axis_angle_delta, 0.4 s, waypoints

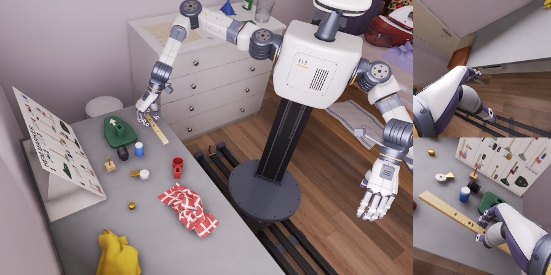R 404 -555 68, -3 24 -97, 78 -60 -17, 16, tips 15 30 124, 23 61 125, 6 61 125, -10 43 56, -22 42 51. L 570 256 244, 0 0 -100, -100 0 0, 96, tips 15 12 123, 21 -106 124, 4 -106 125, -13 -107 122, -28 -104 102. Base. Camera 1274 -51 991, -68 -20 -70, -37 92 10

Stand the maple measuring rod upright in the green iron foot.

right position: 0.3 1.4 4.3; rotation: 0.81 0.19 -0.55 26.5; gripper: 0.1; thumb: 0.1 1.1 -0.3; index: -0.1 -0.5 -0.1; middle: -0.1 -0.6 -0.3; ring: 0.0 0.0 0.0; little: 0.1 0.0 0.1
left position: 0.0 0.0 0.0
base: 0.0 0.0 0.0
